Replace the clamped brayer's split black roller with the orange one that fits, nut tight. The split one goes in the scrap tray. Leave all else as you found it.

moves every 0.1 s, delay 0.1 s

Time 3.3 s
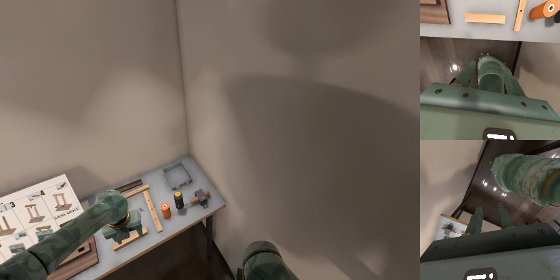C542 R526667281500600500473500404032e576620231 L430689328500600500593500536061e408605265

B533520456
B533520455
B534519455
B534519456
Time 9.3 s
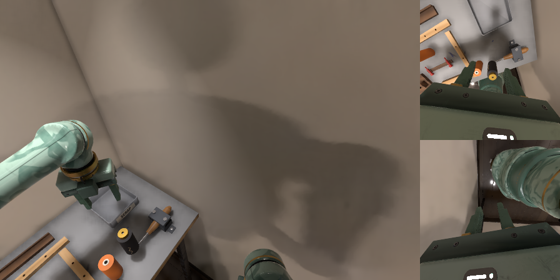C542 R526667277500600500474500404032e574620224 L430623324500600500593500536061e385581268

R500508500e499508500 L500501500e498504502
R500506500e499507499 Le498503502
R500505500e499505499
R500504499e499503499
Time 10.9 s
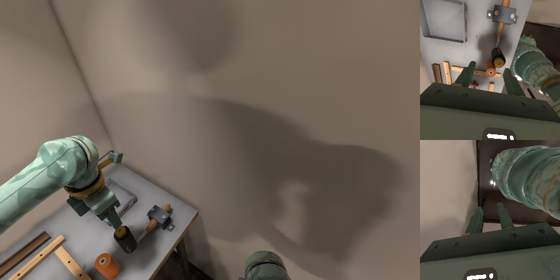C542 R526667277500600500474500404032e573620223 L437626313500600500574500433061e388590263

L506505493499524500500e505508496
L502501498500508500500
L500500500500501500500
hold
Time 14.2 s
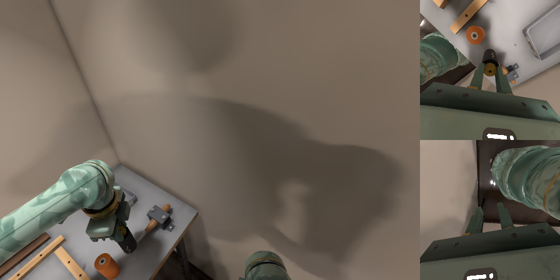C542 R526667276500600500474500404032e573620223 L442637310500600500479500598025e389593260

L499500499501441500500e498497501
L499500499501441500500
L499500499500441500500
L499500499500441500500e498496501
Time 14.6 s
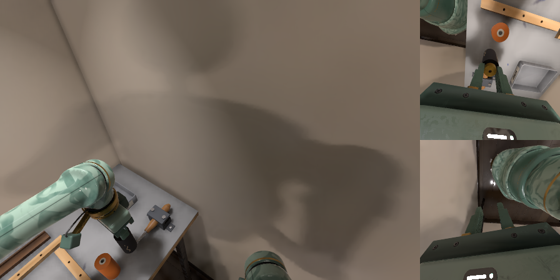C542 R526667276500600500474500404032e573620223 L442637310500600500411500546025e388591261

L499500499500441500500
L500500499500441500500
L500500499501442500500e497497501
L500500499501441500500
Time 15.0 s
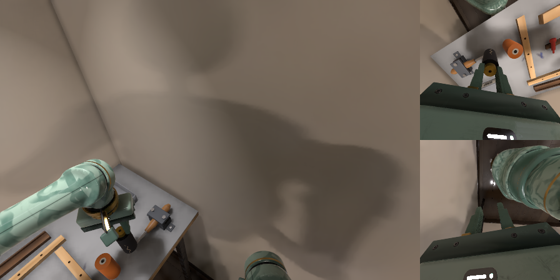C542 R526668277500600500474500404032e574620223 L442638310500600500408500460025e387589263

L500500499500445500500
L500500499500465500500
hold
hold
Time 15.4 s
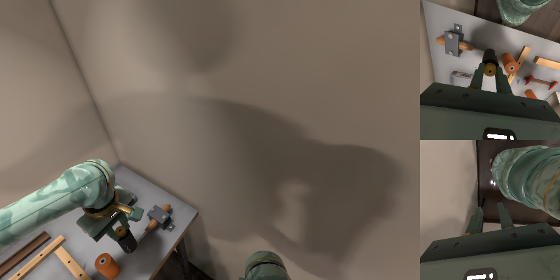C542 R526667277500600500474500404032e574620223 L442637310499600500450500413025e386588263

hold
L500500499500500500512
hold
hold
hold
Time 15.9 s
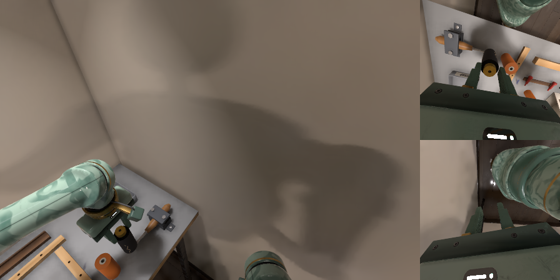C542 R526667277500600500474500404032e574620223 L442638310499600500450499413037e386588263

L500500500500513500500e502504498
L500500500500537500500
L500500500500553500500
L500499500500558500500e502505498
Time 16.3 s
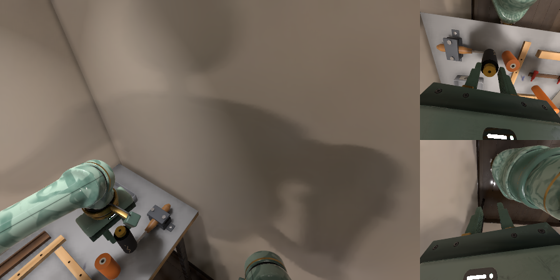C542 R526667277500600500474500404032e573620223 L442638310500600500430500428037e387589263

L500499500500559500500
L501500499499559500500
L500500500500559501500e504505498
L500500500500559500500
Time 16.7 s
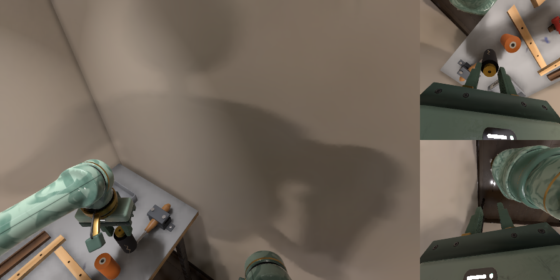C542 R526667277500600500474500404032e573620223 L442637310500600500400500509037e387590262

L500500499499559500500
L500499500500558501500e504505498
L500499500500558500500
L500500500500559500500
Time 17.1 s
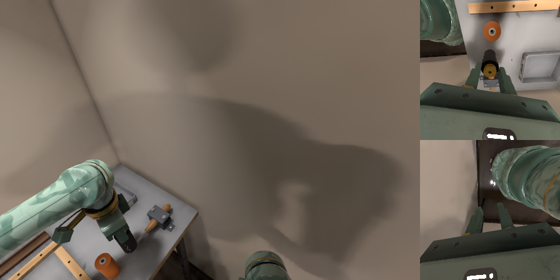C542 R526667276500600500474500404032e574620223 L442637310500600500443500582037e389592261

L500500500500559501500e504505498
L500500500500559501500
L500500500500559500500e504506497
L500500499500559500500
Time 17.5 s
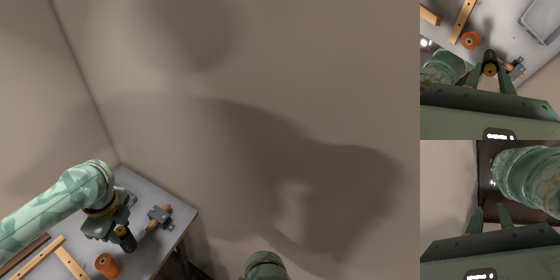C542 R526667277500600500474500404032e574620223 L442638310500600500528500596037e390594260

L500499499500559500500e504506498
L500500500500559500500
L501500500500559500500e505505498
L500499500500559501500
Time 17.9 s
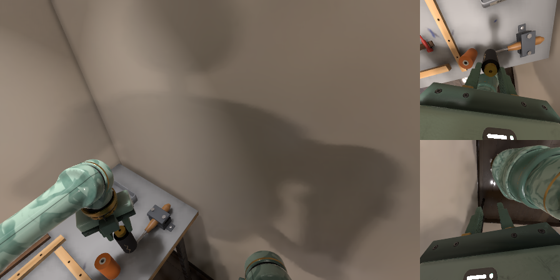C542 R526667277500600500474500404032e573620223 L442637310501600500592499539037e391596259

L500500500500558501500e506506497
L500500500500559500500
L500500499499559500500e506507497
L500499500500559500500
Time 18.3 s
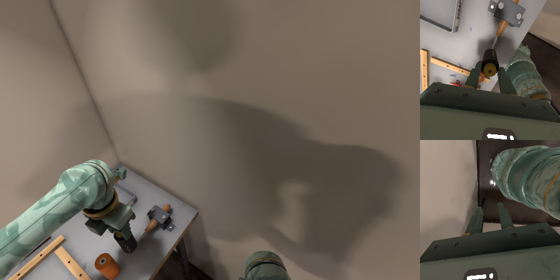C542 R526667277500600500474500404032e574620223 L442638310500600500588500453037e394599258

L500500500500545500463
L500500500500522500500
hold
hold
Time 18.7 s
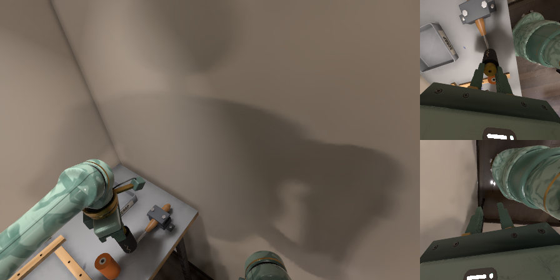C542 R526667277500600500474500404032e573620223 L442637310500600500543500410025e395600257

L500500499500486500500
L500500499500463500500e498498501
L500500500500447500500
L500500500500442500500
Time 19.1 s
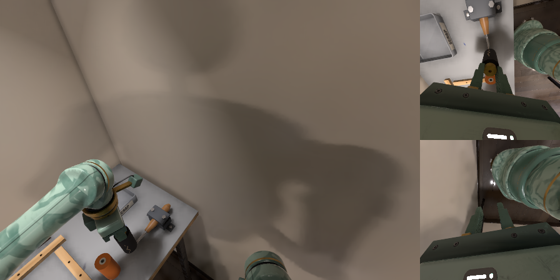C542 R526667276500600500474500404032e573620223 L442637310500600500564500423025e395600257

L500500500500441500500e496495502
L500500500500441500500
L500500500501441500500
L500500500501441500500e496496502
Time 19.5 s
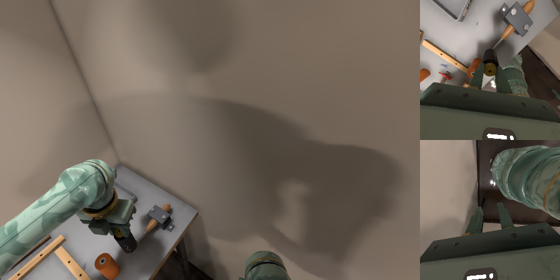C542 R526667277500600500474500404032e573620223 L442638310500600500600500500025e392597259

L499500500500441500500
L499500500500441500500e497496502
L499500500500441500500
L499500500500441500500
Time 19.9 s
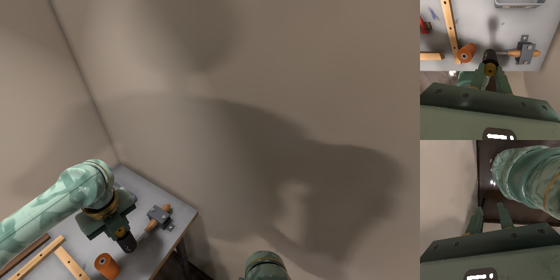C542 R526667277500600500474500404032e573620223 L442637310500600500563500578025e390595260

L499500500501441500500e497496501
L499500500501441500500
L499500500500441500500
L499500499500441500500e498497501
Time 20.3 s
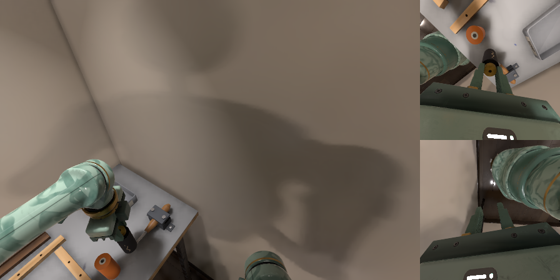C542 R526667276500600500474500404032e573620223 L442637310500600500479500598025e389593261

L499500499501441500500
L499500499500441500500
L499500499500442500500e498496502
L499500499500442500500
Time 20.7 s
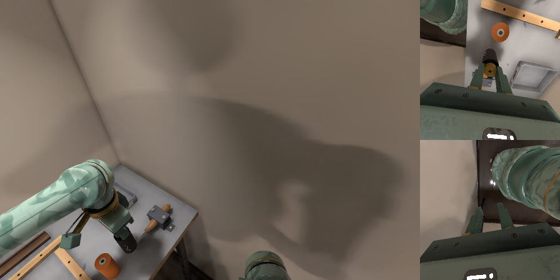C542 R526667277500600500474500404032e573620223 L442637310500600500411500545025e388591262

L499500499500441500500
L499500499500441500500e498497502
L500500499500441500500
L500500499500441500500
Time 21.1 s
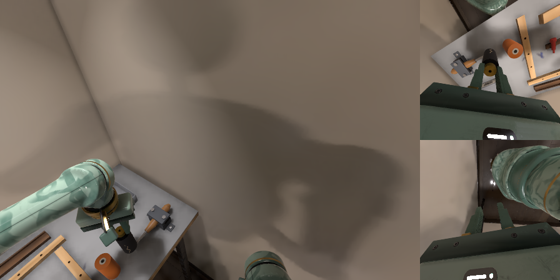C542 R526667277500600500474500404032e573620223 L442637310500600500408500460025e387589263

L500500499500454500500
L500500499500478500500
Le501503498
hold
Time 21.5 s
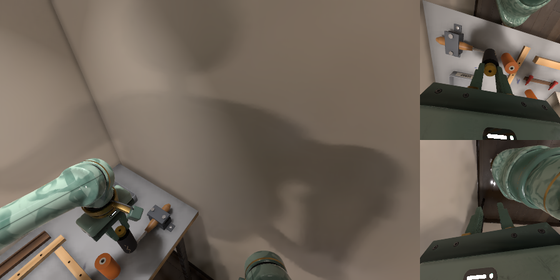C542 R526667276500600500474500404032e573620223 L442637310500600500450500413025e386587264

hold
hold
L500500499500500500512
hold
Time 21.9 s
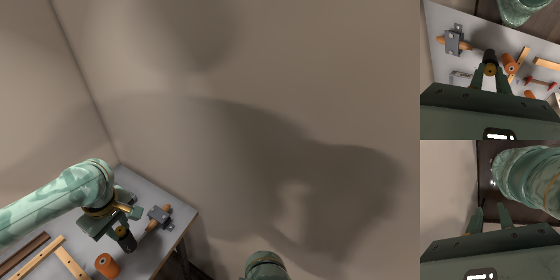C542 R526667276500600500474500404032e573620223 L442637310500600500450500413025e386588263

hold
hold
L500499500500513500500
L500499500500537500500
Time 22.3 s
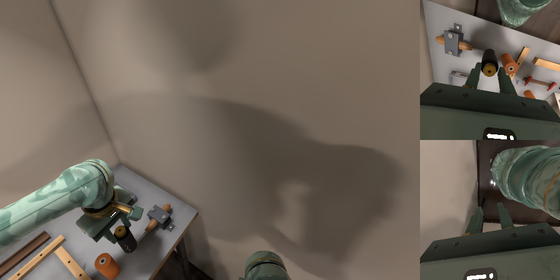C542 R526667277500600500474500404032e573620223 L442637310500600499448500414037e386588263

L500499500500553500500
L500500500500558500500e503506497
L500500500500559500500
L501500500500559500500
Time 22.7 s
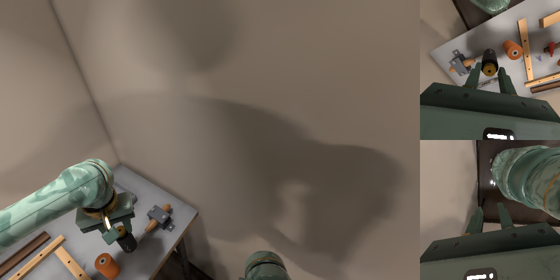C542 R526667277500600500474500404032e573620223 L442637310500600500403500475037e387589262

L501499500500559500500e503505498
L500500500500559501500
L500500499500559501500
L500500500500559500500e503505497
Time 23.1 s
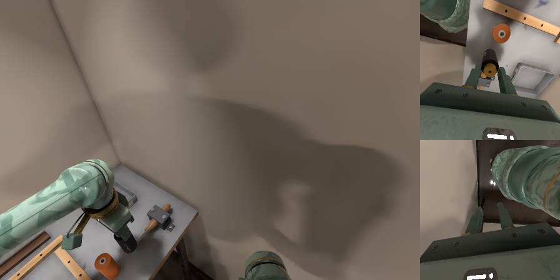C542 R526667277500600500474500404032e573620223 L442637310500600500420500560037e388591262

L500500500500559500500
L500500500500558500500e504506497
L500500500500558501500
L500500499500559501500e504505498
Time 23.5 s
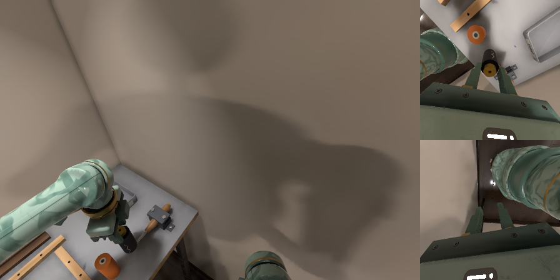C542 R526667277500600500474500404032e573620223 L442637310500600500495500600037e389593260

L500499499500559500500
L500500499499559500500e504505498
L500500500500559501500
L500500500500559500500e505506497
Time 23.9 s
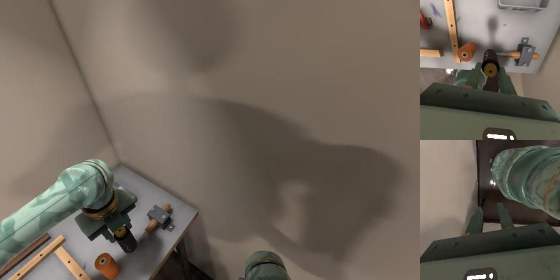C542 R526667277500600500474500404032e574620223 L442637310500600500575500566037e391595259

L500499500500558500500
L500499500500559500500e505506498
L500500500500559500500
L500500500500559500500e506506497
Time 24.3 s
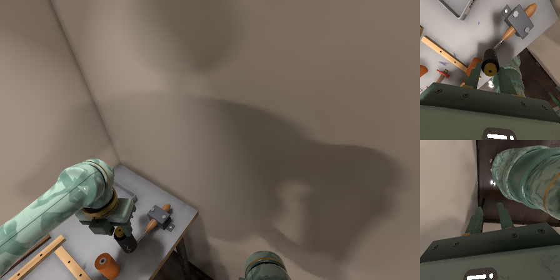C542 R526667277500600500474500404032e574620223 L442637310500600500599500484037e393597258

L500500499500558501500
L500500499500559501500e506506497
L500500500500546500463
L501499500500522500500
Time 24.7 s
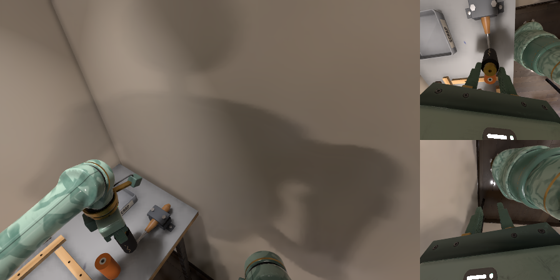C542 R526667277500600500474500404032e574620223 L442638310500600500552500415037e395600257

L500499500
hold
hold
hold
